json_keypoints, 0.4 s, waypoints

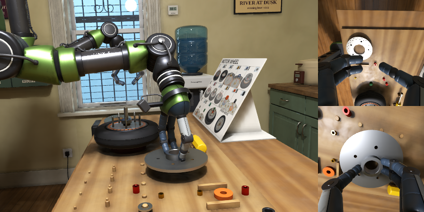R 566 -216 68, 0 0 -100, -33 94 0, 39, tips 0 -28 145, 12 29 147, -12 28 146. L 443 360 169, 0 0 -100, 100 -7 0, 30, tips 0 24 129, 12 -23 131, -12 -23 131. Base. Camera 486 -800 284, 7 98 -18, 100 -8 -4
{"right": {"points": [565.5, -215.5, 188.1, 575.5, -243.6, 68.1, 555.8, -187.5, 68.1], "thumb": [0.0, -28.2, 144.9], "index": [11.5, 28.6, 146.7], "middle": [-11.5, 28.0, 146.5]}, "left": {"points": [443.4, 360.5, 288.6, 468.2, 358.6, 168.6, 417.9, 362.3, 168.7], "thumb": [0.0, 24.1, 129.0], "index": [11.5, -23.4, 130.8], "middle": [-11.5, -23.4, 131.2]}, "base": [0.0, 0.0, 0.000]}

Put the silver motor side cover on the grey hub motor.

{"right": {"points": [496.2, -96.7, 291.7, 507.6, -116.6, 171.8, 485.6, -77.4, 171.6], "thumb": [0.0, -11.9, 140.2], "index": [11.5, 14.8, 143.5], "middle": [-11.5, 15.3, 143.5]}, "left": {"points": [443.0, 360.9, 288.6, 468.0, 358.9, 168.6, 417.5, 362.7, 168.7], "thumb": [0.0, 24.2, 128.9], "index": [11.5, -23.3, 130.9], "middle": [-11.5, -23.5, 131.1]}, "base": [-0.1, 0.1, 0.000]}
